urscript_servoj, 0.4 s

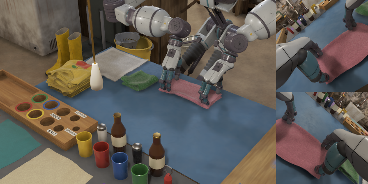R joints 117 -7 -88 95 47 -88 80, 601 375 826, -3 -1 -100, 93 35 -4, 78, tips 22 11 153, 30 110 154, 6 109 154. L joints 58 114 -46 122 74 -30 40, 544 572 827, -4 -1 -100, -99 -9 4, 76, tips 21 -12 153, 30 -108 154, 6 -109 154. Torso joints 292. Base. Camera 1669 1528 1805, -50 -67 -55, -79 62 -3
servoj([2.0448, -0.1146, -1.5409, 1.6650, 0.8287, -1.5297, 1.4041]) # right
rq_move(88) # right
set_thumb([0.022, 0.011, 0.153]) # right
set_index([0.030, 0.110, 0.154]) # right
set_middle([0.006, 0.109, 0.154]) # right
servoj([1.0084, 1.9879, -0.8008, 2.1371, 1.2986, -0.5242, 0.6927]) # left
rq_move(92) # left
set_thumb([0.021, -0.012, 0.153]) # left
set_index([0.030, -0.108, 0.154]) # left
set_middle([0.006, -0.109, 0.154]) # left
set_torso([0.292])
set_base([0.000, 0.000, 0.0000])

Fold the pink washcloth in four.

servoj([2.0393, -0.1138, -1.5428, 1.6744, 0.8274, -1.5357, 1.4106]) # right
rq_move(56) # right
set_thumb([0.021, 0.001, 0.153]) # right
set_index([0.030, 0.115, 0.155]) # right
set_middle([0.006, 0.116, 0.155]) # right
servoj([1.0139, 1.9957, -0.8197, 2.1468, 1.2825, -0.5105, 0.7064]) # left
rq_move(64) # left
set_thumb([0.021, -0.005, 0.153]) # left
set_index([0.030, -0.116, 0.154]) # left
set_middle([0.006, -0.116, 0.155]) # left
